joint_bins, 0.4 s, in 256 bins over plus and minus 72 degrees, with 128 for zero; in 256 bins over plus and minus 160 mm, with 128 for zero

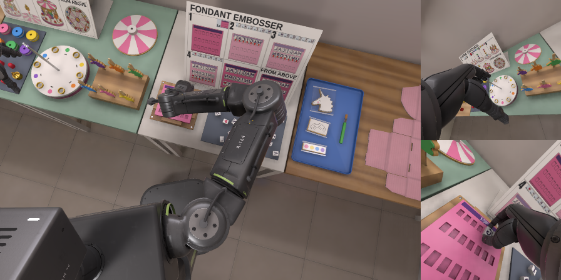R joints 82 42 -115 111 34 -75 112, 504 -181 35, 0 0 -100, 92 -40 0, 9, tips 13 25 104, 12 56 105, 5 37 53, -9 36 47, -18 35 43. L joints 132 54 -114 116 83 -70 62, 511 205 349, 0 0 -100, -100 0 0, 81, tips 13 10 103, 18 -89 104, 3 -90 105, -11 -90 102, -24 -88 86. Torso joints 781. Base. Camera 140 -239 909, 20 -2 -98, -17 -99 -1

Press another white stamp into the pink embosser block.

132 134 128 134 131 125 130 33 128 127 128 128 128 128 128 128 128 128 128 128 128 128 128 128 128 128 128 128 128 128 255 128 128 128 128 128 128 128 128 128 128 128 128 128 128 128 129 128 128 128
